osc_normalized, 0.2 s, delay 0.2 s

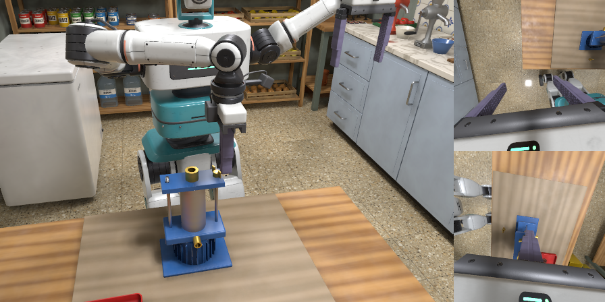R 503 -68 274, 0 0 -100, 99 -15 0, 0. L 380 347 448, 0 0 -100, 0 -100 0, 128. Base. Camera 1165 -334 732, -80 32 -50, 36 93 2

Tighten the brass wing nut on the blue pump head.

[-0.096, -0.088, -0.001, 0.000, 0.000, 0.000, 1.00, 0.000, 0.000, 0.000, 0.000, 0.000, 0.000, -1.00, 0.000, 0.000, 0.000]
